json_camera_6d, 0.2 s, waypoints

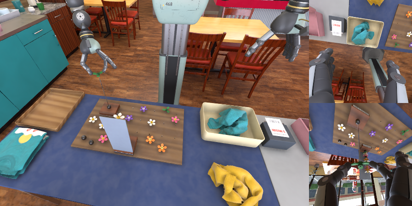R -284 -161 721, 21 95 22, 94 -26 23, 44, tips 0 -32 145, 23 87 140, 0 29 146, -23 87 141. L 449 -192 570, 0 69 72, -99 -8 7, 126, tips 0 76 145, 23 -74 147, 0 -74 147, -23 -74 147. Base. Camera 718, 0 -69 -72
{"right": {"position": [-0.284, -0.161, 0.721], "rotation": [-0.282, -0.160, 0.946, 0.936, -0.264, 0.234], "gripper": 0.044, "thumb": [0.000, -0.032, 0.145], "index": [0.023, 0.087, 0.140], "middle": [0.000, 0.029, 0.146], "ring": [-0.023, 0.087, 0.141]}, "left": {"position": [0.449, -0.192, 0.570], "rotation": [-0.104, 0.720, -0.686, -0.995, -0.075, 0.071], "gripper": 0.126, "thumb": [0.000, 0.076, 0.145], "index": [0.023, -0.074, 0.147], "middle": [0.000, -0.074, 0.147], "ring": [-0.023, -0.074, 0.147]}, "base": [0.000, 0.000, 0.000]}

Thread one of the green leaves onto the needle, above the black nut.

{"right": {"position": [-0.284, -0.154, 0.728], "rotation": [-0.282, -0.160, 0.946, 0.936, -0.264, 0.234], "gripper": 0.029, "thumb": [0.000, -0.028, 0.144], "index": [0.023, 0.088, 0.140], "middle": [0.000, 0.022, 0.145], "ring": [-0.023, 0.088, 0.140]}, "left": {"position": [0.450, -0.192, 0.570], "rotation": [-0.104, 0.719, -0.687, -0.995, -0.076, 0.071], "gripper": 0.126, "thumb": [0.000, 0.076, 0.145], "index": [0.023, -0.074, 0.147], "middle": [0.000, -0.074, 0.147], "ring": [-0.023, -0.074, 0.147]}, "base": [0.000, 0.000, 0.000]}
